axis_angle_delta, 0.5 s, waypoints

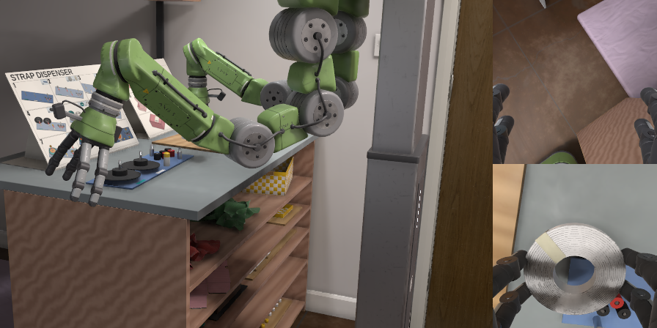R 539 -252 82, -1 0 -100, -21 98 0, 89, tips 19 -52 147, 18 52 147, -18 52 147, -18 -53 147. L 425 541 133, 30 30 -91, 82 -57 8, 126, tips 18 74 147, 18 -74 147, -18 -74 147, -18 74 147. Base. Camera -258 1430 449, 34 -91 -24, -93 -36 3

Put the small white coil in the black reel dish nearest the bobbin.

right position: 5.2 16.8 1.4; rotation: 0.02 -0.01 1.00 33.1; gripper: 7.4; thumb: 0.0 1.4 0.0; index: 0.0 -2.5 -0.1; middle: 0.0 -2.4 -0.1; ring: 0.0 2.7 -0.1
left position: 0.0 0.0 0.0
base: 0.0 0.0 0.0
